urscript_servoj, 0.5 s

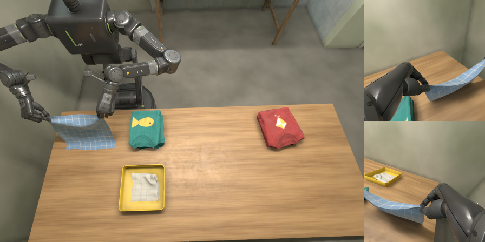R joints 102 57 -97 118 55 -48 84, 522 -136 229, 18 44 -88, 98 -2 19, 0, tips 14 40 125, 17 50 125, 6 45 63, -10 43 56, -22 42 51. L joints 71 49 -58 119 52 -66 70, 516 111 230, 16 -43 -89, -98 3 -19, 0, tips 14 -39 126, 16 -53 126, 6 -45 63, -10 -43 56, -22 -42 51. Torso joints 274. Base. Camera 956 496 1074, -42 1 -91, 4 100 -1
servoj([1.7869, 0.9933, -1.6899, 2.0589, 0.9620, -0.8346, 1.4744]) # right
rq_move(255) # right
set_thumb([0.014, 0.040, 0.125]) # right
set_index([0.017, 0.050, 0.125]) # right
set_middle([0.006, 0.045, 0.063]) # right
set_ring([-0.010, 0.043, 0.056]) # right
set_little([-0.022, 0.042, 0.051]) # right
servoj([1.2429, 0.8634, -1.0156, 2.0702, 0.9020, -1.1518, 1.2297]) # left
rq_move(255) # left
set_thumb([0.014, -0.039, 0.126]) # left
set_index([0.016, -0.053, 0.126]) # left
set_middle([0.006, -0.045, 0.063]) # left
set_ring([-0.010, -0.043, 0.056]) # left
set_little([-0.022, -0.042, 0.051]) # left
set_torso([0.274])
set_base([0.000, 0.000, 0.0000])

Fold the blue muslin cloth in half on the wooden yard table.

servoj([1.9472, 0.9188, -1.6560, 1.9541, 1.2924, -1.0214, 1.3923]) # right
rq_move(254) # right
set_thumb([0.017, 0.062, 0.116]) # right
set_index([0.021, 0.029, 0.116]) # right
set_ring([-0.010, 0.042, 0.056]) # right
set_little([-0.021, 0.041, 0.051]) # right
servoj([1.4640, 0.7271, -1.0184, 1.7780, 1.2087, -1.3158, 0.9796]) # left
set_thumb([0.018, -0.066, 0.116]) # left
set_index([0.022, -0.029, 0.115]) # left
set_little([-0.021, -0.042, 0.051]) # left
set_torso([0.272])
set_base([0.000, 0.000, 0.0002])
